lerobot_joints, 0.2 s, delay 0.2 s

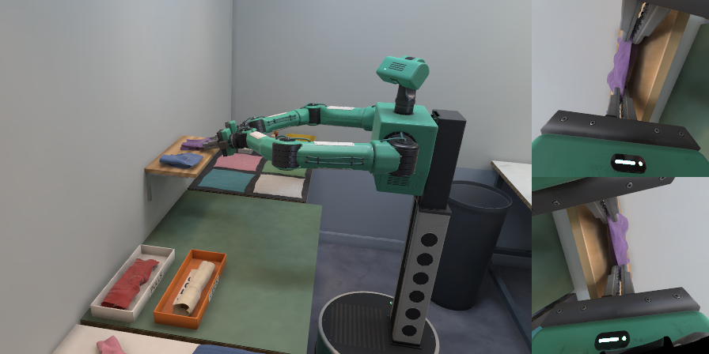R joints 82 30 -86 83 17 -38 -13, 857 -84 1127, 92 29 -27, 28 -1 96, 4. L joints 91 15 -100 77 16 -57 2, 858 11 1126, 96 -6 -28, -28 0 -96, 4. Torso joints 685. Base. Camera 316 1724 1754, 14 -91 -39, -98 -18 5
{"right_j1.pos": 81.7, "right_j2.pos": 29.5, "right_j3.pos": -86.0, "right_j4.pos": 83.2, "right_j5.pos": 16.5, "right_j6.pos": -38.2, "right_j7.pos": -13.1, "right_grip.pos": 4, "left_j1.pos": 90.8, "left_j2.pos": 15.1, "left_j3.pos": -100.0, "left_j4.pos": 77.0, "left_j5.pos": 15.9, "left_j6.pos": -57.1, "left_j7.pos": 1.8, "left_grip.pos": 3, "t1.pos": 685.0, "forward.pos": 0.0, "left.pos": 0.0, "turn_left.pos": 0.0}

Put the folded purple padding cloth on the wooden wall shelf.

{"right_j1.pos": 81.9, "right_j2.pos": 29.3, "right_j3.pos": -86.1, "right_j4.pos": 83.1, "right_j5.pos": 17.4, "right_j6.pos": -38.8, "right_j7.pos": -13.3, "right_grip.pos": 4, "left_j1.pos": 90.8, "left_j2.pos": 15.2, "left_j3.pos": -100.0, "left_j4.pos": 77.1, "left_j5.pos": 16.2, "left_j6.pos": -57.1, "left_j7.pos": 1.6, "left_grip.pos": 4, "t1.pos": 685.1, "forward.pos": -0.1, "left.pos": 0.2, "turn_left.pos": 0.0}
